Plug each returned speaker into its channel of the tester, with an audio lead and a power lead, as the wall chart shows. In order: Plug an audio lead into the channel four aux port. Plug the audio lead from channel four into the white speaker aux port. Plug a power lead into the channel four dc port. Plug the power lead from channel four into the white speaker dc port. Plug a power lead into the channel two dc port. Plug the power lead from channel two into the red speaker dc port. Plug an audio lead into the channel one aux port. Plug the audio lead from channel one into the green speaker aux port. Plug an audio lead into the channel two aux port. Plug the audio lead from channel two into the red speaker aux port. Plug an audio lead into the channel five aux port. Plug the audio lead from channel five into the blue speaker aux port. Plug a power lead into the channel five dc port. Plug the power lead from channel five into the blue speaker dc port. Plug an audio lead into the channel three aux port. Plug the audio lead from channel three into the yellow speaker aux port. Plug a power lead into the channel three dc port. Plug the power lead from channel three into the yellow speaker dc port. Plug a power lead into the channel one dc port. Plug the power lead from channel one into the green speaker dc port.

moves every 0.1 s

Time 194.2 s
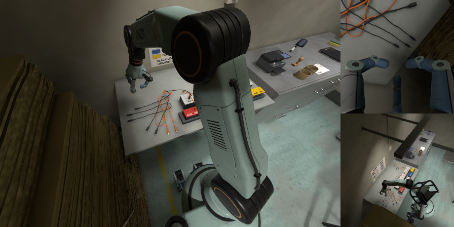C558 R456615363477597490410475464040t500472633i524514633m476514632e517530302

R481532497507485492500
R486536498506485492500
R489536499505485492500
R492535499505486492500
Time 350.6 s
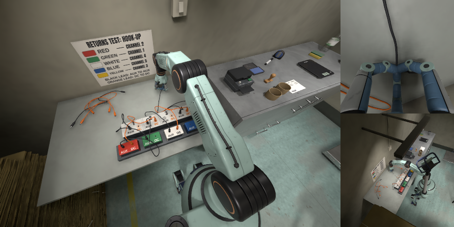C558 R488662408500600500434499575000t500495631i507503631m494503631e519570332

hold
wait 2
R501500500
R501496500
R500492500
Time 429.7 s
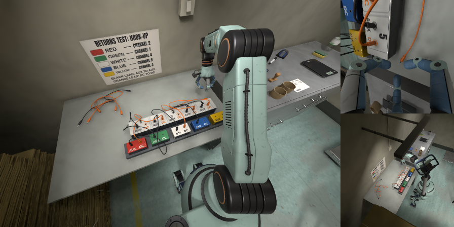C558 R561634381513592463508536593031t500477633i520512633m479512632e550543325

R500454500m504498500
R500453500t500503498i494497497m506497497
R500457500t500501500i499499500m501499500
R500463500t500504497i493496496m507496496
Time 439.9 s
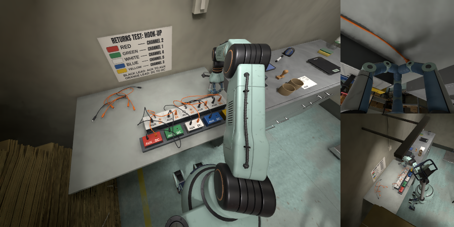C558 R581651388512593466592502539000t500496633i506506630m495504634e560556332

hold
hold
Rt500514487i487490487m520488479
R500499499t500512489i490491490m517490483
R500493499t500503493i496495494m509495489
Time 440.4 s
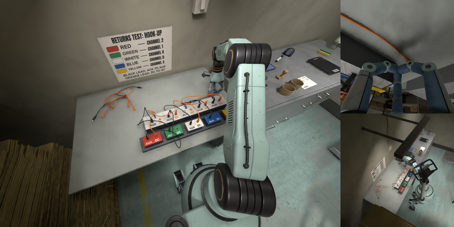C558 R581650388512593466592503539000t500496633i506506630m495504633e560556332

R501487499t500487498i508502500m493505496
R501484500t500478500i517508503m481512500
R500486500t500476503i517509505m480513502
R500492500t500485502m485509503
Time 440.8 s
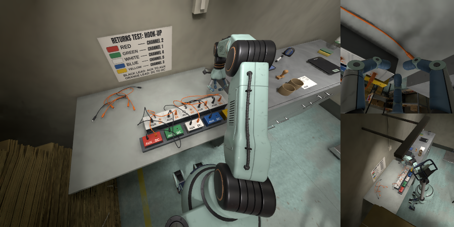C558 R582644388512593466592502539035t500473633i521512632m479514632e560553330

hold
Rt500499500i502501500m498500500
Rt500501500
R500499500i496497500m504497500
R501492500t500508500
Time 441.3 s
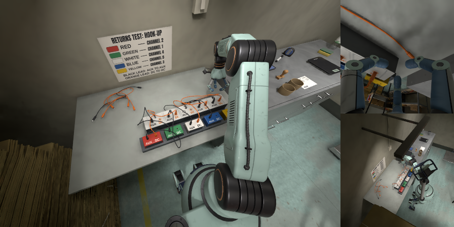C558 R582643387512593466592503539039t500471633i523513633m476514633e560552330

R502486500502499501500t500505500m504497500
R502487500505497503500t500505500i496498500m504497500
R501492499507496505500t500503500m504497500
R502494500510495507500t500503500
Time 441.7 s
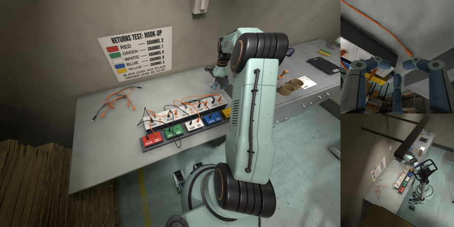C558 R582639388508596474590504544028t500478633i518511633m481511633e561547326

R503494500512494507500t500499499i499499499m501499499
R504493500513495506500t500504497i492496496m507496496
R504494500513495505500t500499500i499500500m501499500
R505495501512496504500t500505498i494497497m507496497
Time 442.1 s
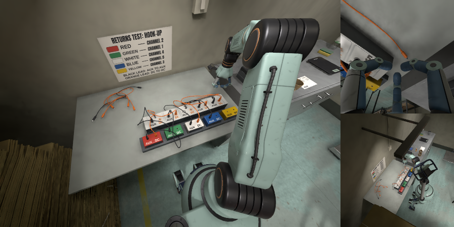C558 R584637388501600494586502551021t500479632i514509631m485509631e562537319

R506496502509497502500t500500502i503502502m497501502
R510497504505498501500
R514499505t500499501i504502502
R510500504
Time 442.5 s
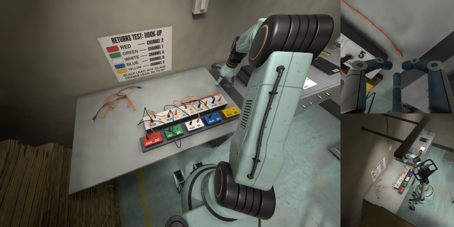C558 R588636390500600500585500553023t500480633i517510632m483509633e564534316

hold
hold
hold
R498508500499500500500
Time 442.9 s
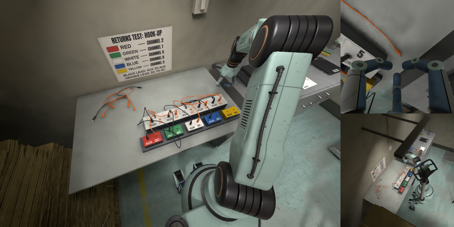C558 R588636390500600500585500553024t500480632i517510633m483509633e565535317

R496517499498500499500
R494523499497500499500
R494525499497500499500
R494528499497500499500
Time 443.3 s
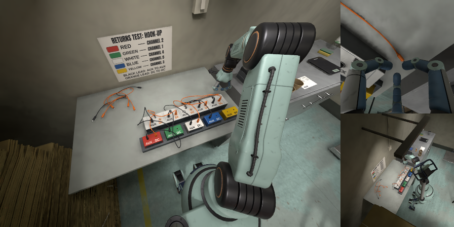C558 R586646390501600495585501553024t500480632i517510633m483509633e564539320

R494529498497500499500
R494527499497500499500
R495524499498500499500
R497520499
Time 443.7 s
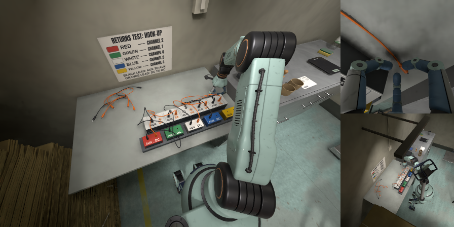C558 R584657389503600492585502553024t500480632i517510633m483509633e564545325

R498516499
R499513499
R499509500
R500505500
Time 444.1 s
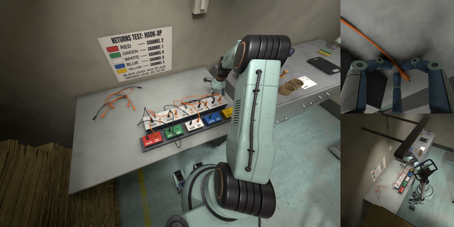C558 R583662389503600492585502553023t500480632i516510631m483509633e564548327

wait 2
R500503499i501500502
R500504499i502500502
Ri502501503
R500504499t500500501
Rm500501500
Ri503501504
Rt500504501i498499503m505498500
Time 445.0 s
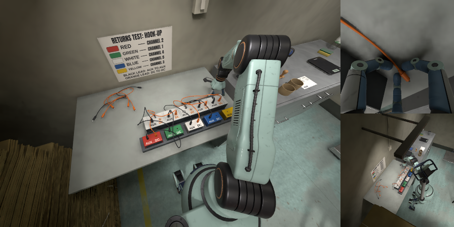C558 R583662389503600493585502553023t500481632i516510631m483510633e564548327

R500504500i498498502
R500505500t500504500i497498501
Rt500504500i497498501m505497500
R500505499
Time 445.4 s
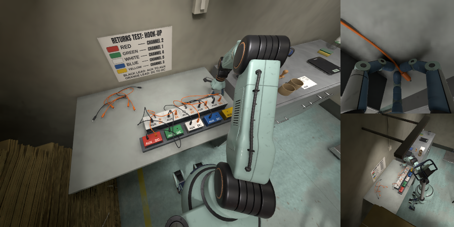C558 R583662390503600492585502553012t500486632i512507631m488507632e564548327

Rt500503501i498498502m504498500
R500505499t500503501i502501502m504498501
Rt500503501m504498501
Rt500504501m500500501
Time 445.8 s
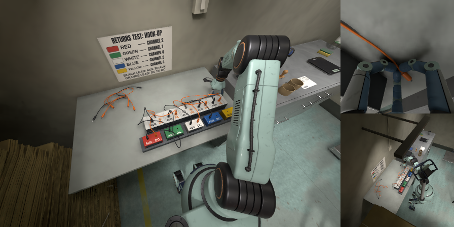C557 R583662390503600492585502553006t500490632i512507631m492505632e564548327

Rt500504501
R500506500t500504501
Rt500504501
Rt500504501
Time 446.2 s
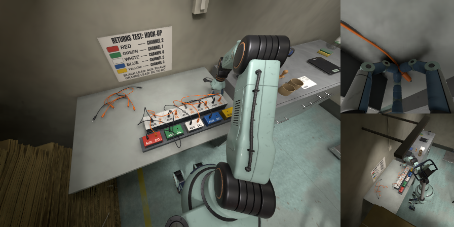C557 R583662390503600492585502553004t500494632i512508631m492505632e564548328

Rt500504501
R501505500t500504501
R501503500t500504501
R501499500t500502498i498497499m504497497
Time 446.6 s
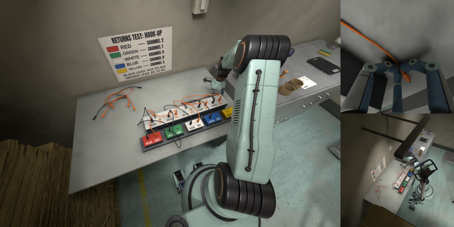C558 R583661389503600492585502553004t500497633i513509632m491507633e564548327

R501495500t500508493i489492492m512491490
R501490501t500514488i481488485m520487482
R500485501t500516486i481488483m521487480
R500482500t500515487i482488484m519488482
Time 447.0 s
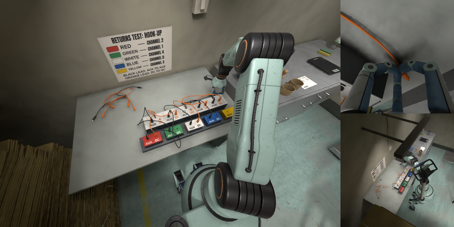C558 R583657389503600492585502553000t500498632i510507631m493505631e564546326

R500482500t500514488i483488485
R500485500t500515487i482488484
R500491500
hold
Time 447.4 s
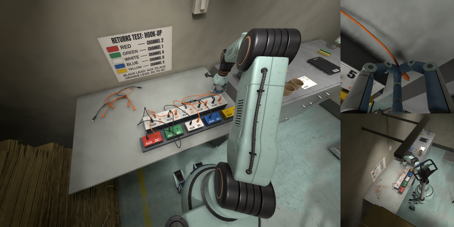C558 R583651389503600492585502553000t500498632i509507631m493504631e563543324

hold
R500490499t500517485i480487481m522487478
R500478497501500502500
R500468495503502506500i479486480m523486477
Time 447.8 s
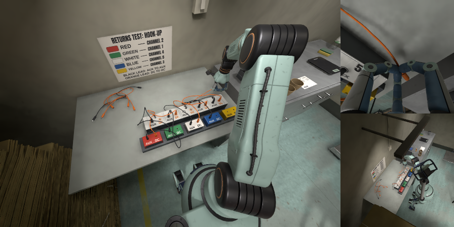C558 R583645388500600493585503553000t500498632i509507631m493505631e563540322

R500463495505503510500t500518484i479486479m523486476
R500456494506503512500
R500452492508503514500t500516486i482488483m521488480
R499450489509503515500t500514489i484489486m518489484
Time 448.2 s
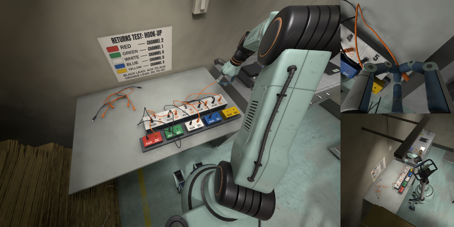C558 R582626386482598505586513550000t500498632i509507631m493504632e565530311

R498450485510502516500t500511491i487491489m515491487
R496454479510502516500t500509493i490493492m512493490
R494458473510503516500t500507495i494494495m509494494
R492466466508505516500t500504498i497496498m506496497
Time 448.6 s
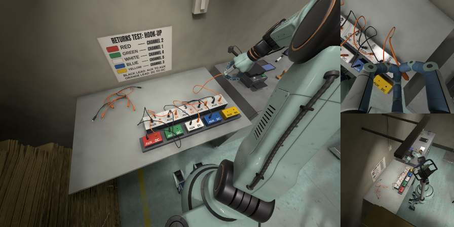C558 R579606376461590521583525549000t500497633i510507632m493504632e565519296

R490474461507505516500i498497498m505497497
R489486458505506516500
R489497458503507517500i496497497
R489504460502509517500
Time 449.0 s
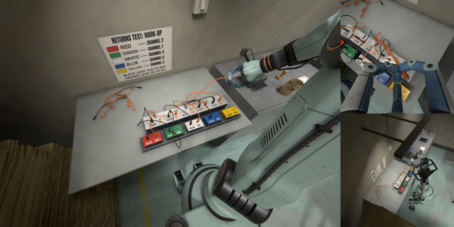C558 R574601359444576533580541543001t500497633i511507633m493505633e562511282

R490508463502510516500
R490512466501510515500
R491515469500510515500
R494520476499510515500
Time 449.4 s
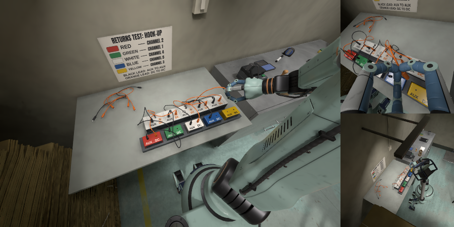C558 R569606345435561544575558532001t500497633i511507633m493505633e561510276

R496524483498510515500
R497526489497509515500
R498526492498509514500
R498525495498508512500
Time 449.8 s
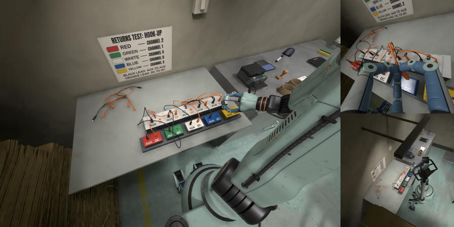C558 R568617341430548553565574520001t500497633i511507633m493505633e571513283

R499523496498507510500
R499521498
R500520499
R500512500500500500500
